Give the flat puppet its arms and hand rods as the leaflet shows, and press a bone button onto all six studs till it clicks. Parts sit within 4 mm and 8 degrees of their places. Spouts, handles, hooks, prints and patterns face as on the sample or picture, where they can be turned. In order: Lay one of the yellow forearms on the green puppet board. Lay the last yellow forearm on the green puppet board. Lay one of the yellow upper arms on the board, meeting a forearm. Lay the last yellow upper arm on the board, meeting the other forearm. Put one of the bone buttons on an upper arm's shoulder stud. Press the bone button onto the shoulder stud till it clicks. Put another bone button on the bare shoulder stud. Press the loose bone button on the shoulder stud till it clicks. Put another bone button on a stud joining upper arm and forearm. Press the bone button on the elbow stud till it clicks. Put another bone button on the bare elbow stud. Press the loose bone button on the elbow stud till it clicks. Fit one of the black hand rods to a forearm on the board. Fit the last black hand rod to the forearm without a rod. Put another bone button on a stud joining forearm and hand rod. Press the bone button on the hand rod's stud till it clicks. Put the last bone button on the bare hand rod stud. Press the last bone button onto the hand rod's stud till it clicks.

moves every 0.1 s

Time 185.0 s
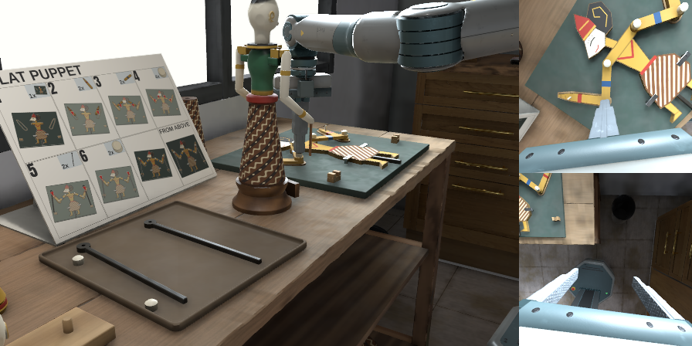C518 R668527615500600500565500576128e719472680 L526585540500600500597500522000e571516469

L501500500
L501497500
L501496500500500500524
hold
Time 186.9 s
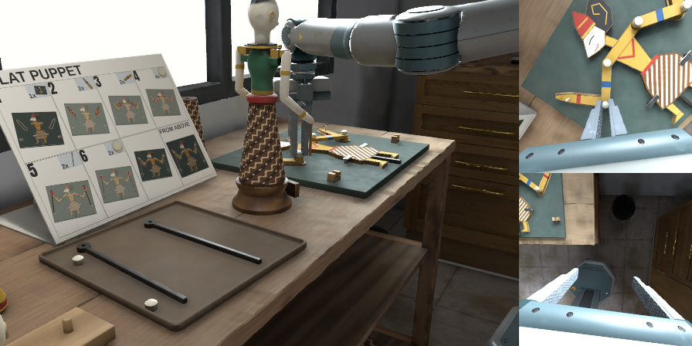C518 R667527615500600500565500576128e719472680 L526587540501600500597500522015e572517469

L501496500
L501496500
hold
L501497500
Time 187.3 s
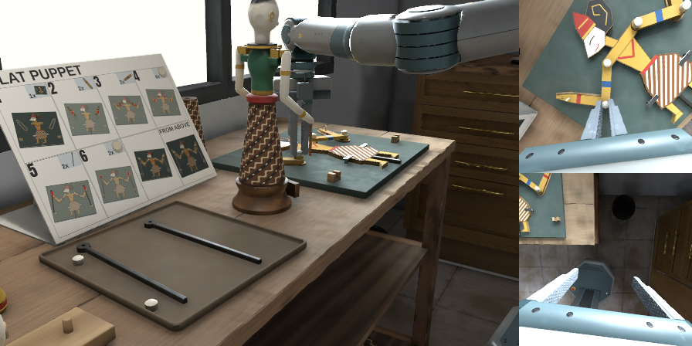C518 R667527615500600500565500576128e719472680 L526586540501600500597499522015e572517469

hold
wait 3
L502500500
L502501500500500501510
L502501500500500500509
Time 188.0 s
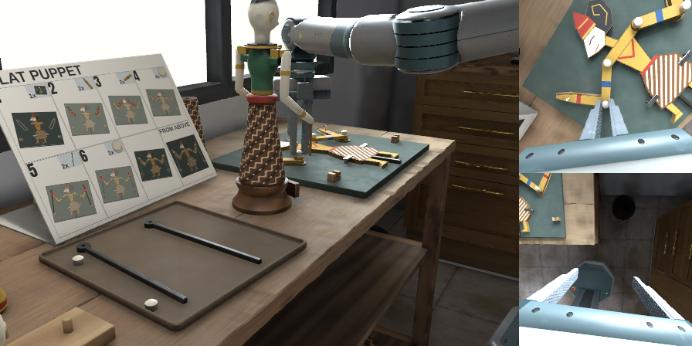C518 R667527615500600500565500576128e719472680 L526586540501600499597500522025e572517469

L501500500
hold
L501498500
L501492500
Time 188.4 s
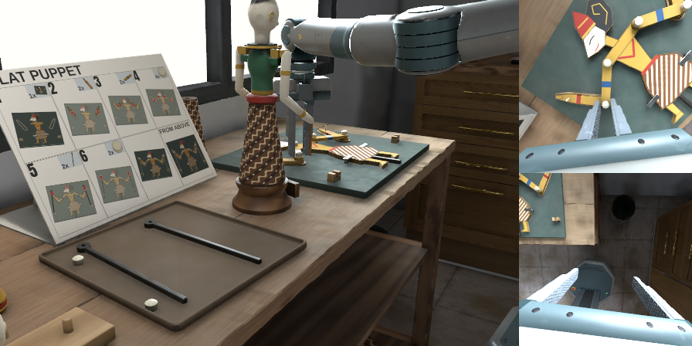C518 R667527615500600500565500576128e719472680 L526586540501600499597499522024e572517469

L503484499500500501496
L508474493500498501500
L517468485500496501500e503484479
L528471473501494500500
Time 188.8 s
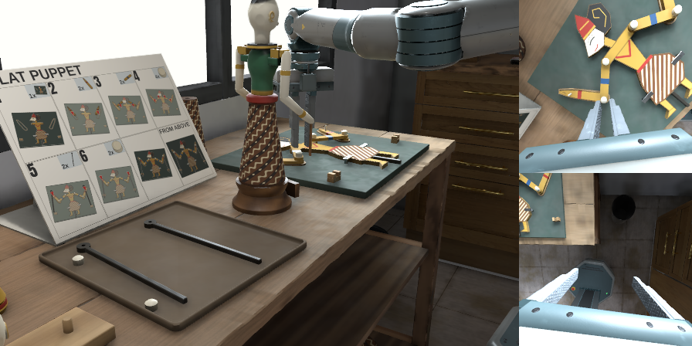C518 R667527615500600500565500576128e719472680 L527581539500600499597500523020e572514465

L537479463501493500500
L543488456500492499500
L546494454500491499500
L547497454500491499500
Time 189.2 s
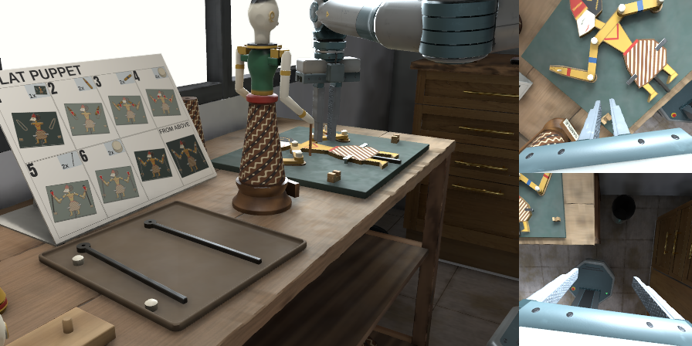C518 R667527615500600500565500576128e719472680 L538575527499600500595501531020e578510448

L547499454500491499500
L548499454500491499500
L548499454500491499500
L547499453499491499500
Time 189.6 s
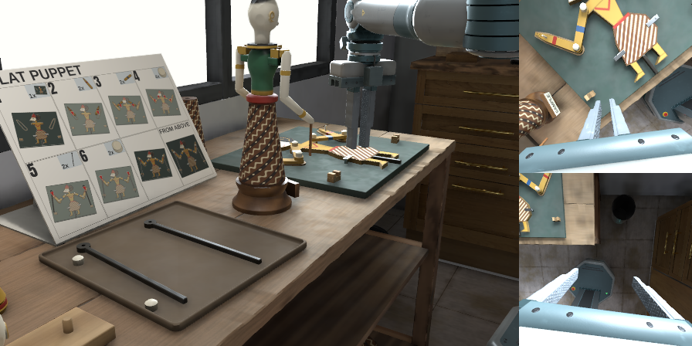C518 R667527615500600500565500576128e719472680 L554574512499600501591501541020e587507430

L546499455500491499500
L542500459500493499500
L536499466500495500500
L524499478
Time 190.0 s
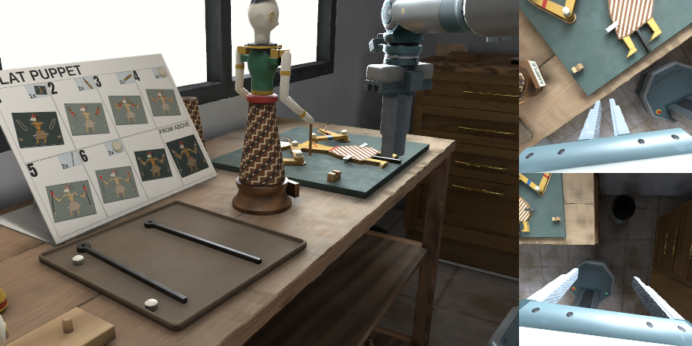C518 R667527615500600500565500576128e719472680 L570574496499600500587501550020e599501416

L513499489
L505500496500499499500
hold
L501499500
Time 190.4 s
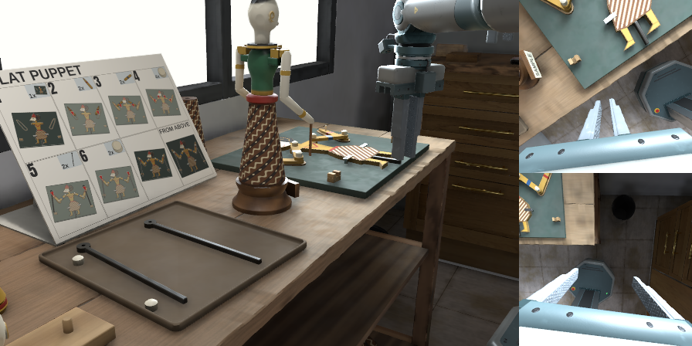C518 R667527615500600500565500576128e719472680 L573575493499600500586500551020e602499413

hold
B500502500
B500509500
B500518500
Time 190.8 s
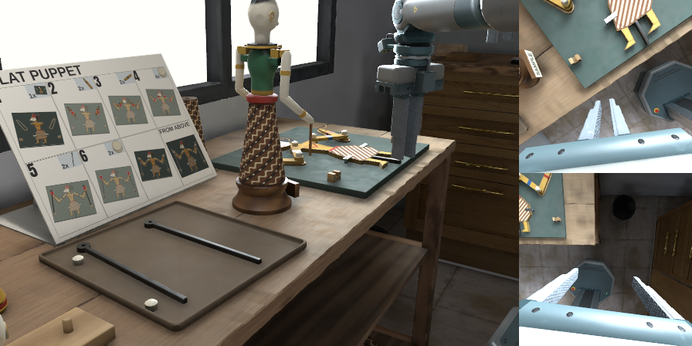C518 R666527614500600500565500576128e718472679 L572574492499600500586500552020e601499412

B499528500
B499537500
B499544499
B499551499
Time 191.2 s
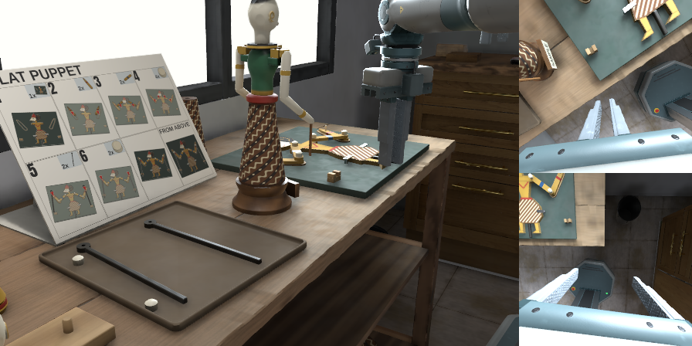C518 R657527602500600500565500576128e709472667 L562574480499600500586500552020e591499400

B498557500
B498561500
B498564500
B499566499
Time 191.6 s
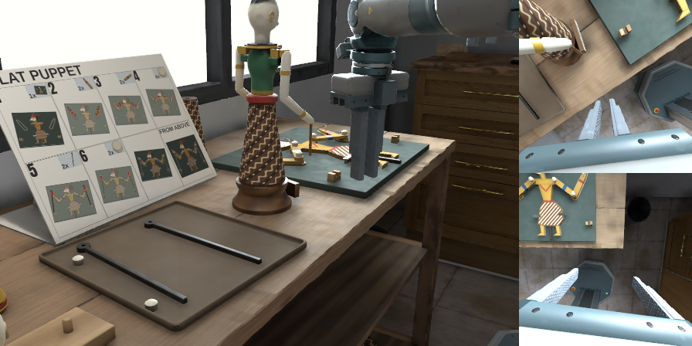C518 R640527581500600500565500576128e692472647 L545574460500600500586500551020e574499380

B499567499
B498566500
B498564500
B498561500
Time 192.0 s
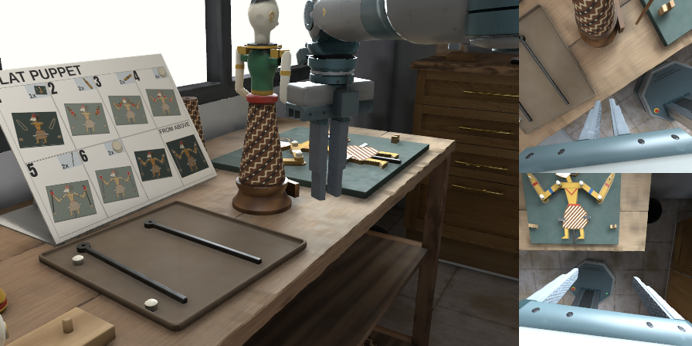C518 R623527561500600500565500576128e674472624 L529575440500600500586500551020e556499358

B499556500
B499550500
B499543499
B499535499
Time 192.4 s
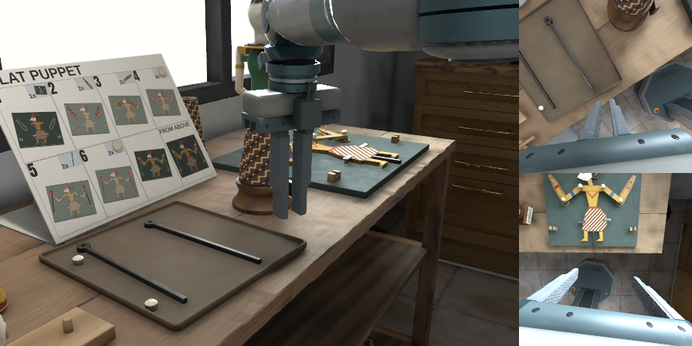C518 R607527541500600500565500576128e660472607 L512575420500600501586500551020e541499340

B499526500
B500517500
hold
hold
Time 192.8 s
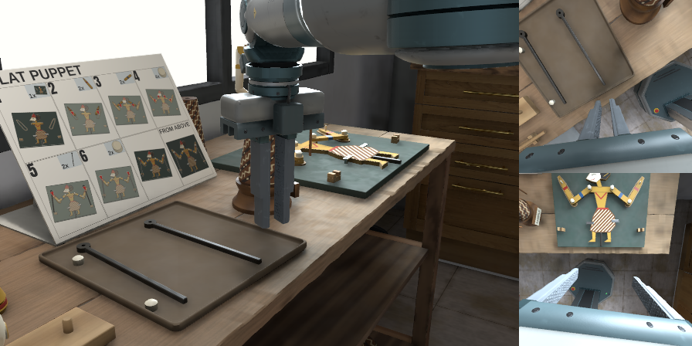C518 R602527535500600500565500576128e655472601 L507575414500600501586500551020e536499334

hold
hold
hold
hold
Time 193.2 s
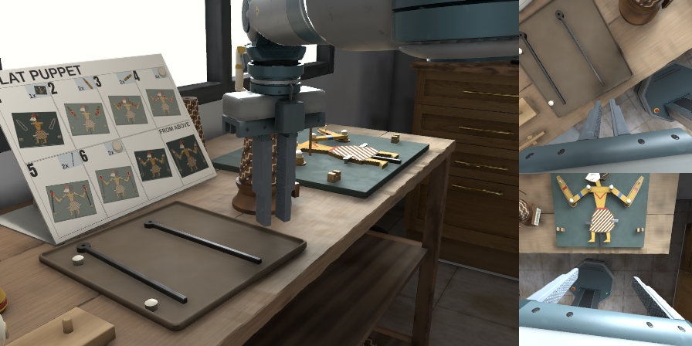C518 R602527536500600500565500576128e655472601 L507574415500600500586500551020e536499334

hold
hold
hold
hold
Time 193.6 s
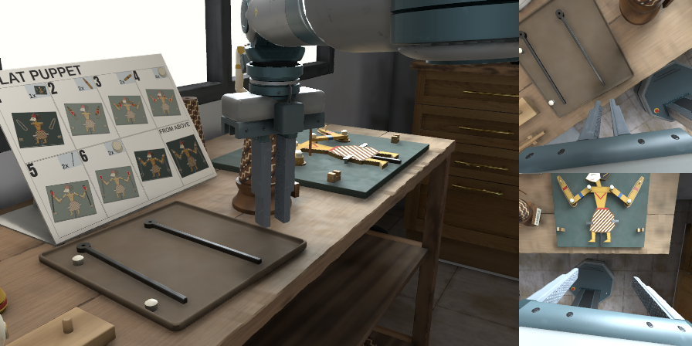C518 R602527536500600500565500576128e655472601 L507574414500600500586500551020e536499334

hold
L489499500500498500500
L475499500500495500500
L459499500500492500500
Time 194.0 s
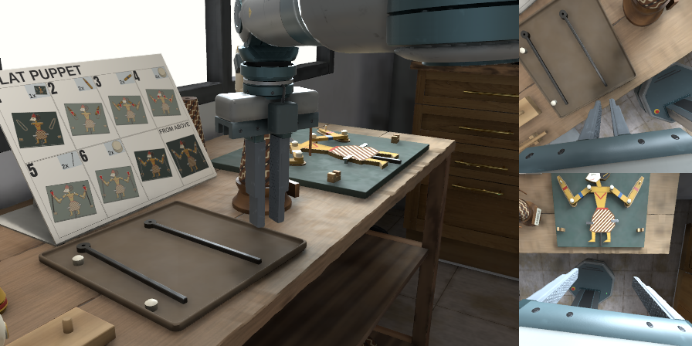C518 R602527536500600500565500576128e655472601 L504574414500600500585500553020e535500335

L448500500500491500500
L441501500500490501500
L439502500500489501500
L438504500500488501500
